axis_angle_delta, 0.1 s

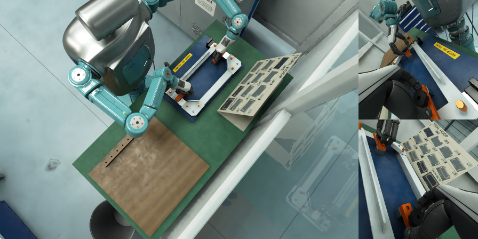R 404 48 77, 1 -1 -100, 92 38 1, 43, tips 15 18 124, 21 76 125, 4 76 125. L 449 353 78, -1 1 -100, 6 100 1, 43, tips 16 -18 124, 21 -76 125, 4 -76 125. Base. Camera 618 -323 1201, -12 19 -97, 83 56 0

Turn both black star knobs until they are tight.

right position: -0.1 -0.2 0.0; rotation: 0.01 0.03 1.00 26.0; gripper: 4.4; thumb: -0.1 0.0 0.0; index: 0.0 0.0 0.0; middle: 0.0 0.0 0.0
left position: -0.1 -0.1 0.1; rotation: -0.02 -0.01 1.00 27.0; thumb: 0.0 0.0 0.0; index: 0.0 -0.1 0.0; middle: 0.0 0.0 0.0
